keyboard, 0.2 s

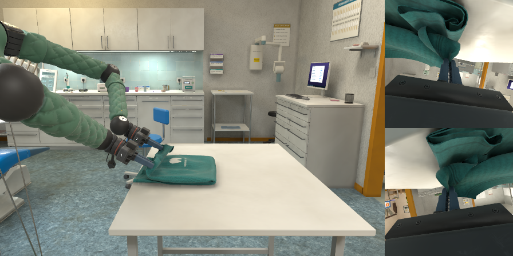R -156 353 1036, 88 48 -3, 4 0 100, 4. L -146 353 1279, 88 48 -3, 4 0 100, 4. Base. Camera 1228, 0 20 98, 100 0 0

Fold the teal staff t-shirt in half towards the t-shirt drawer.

R> a5 f14 x4 L> a5 f15 z2
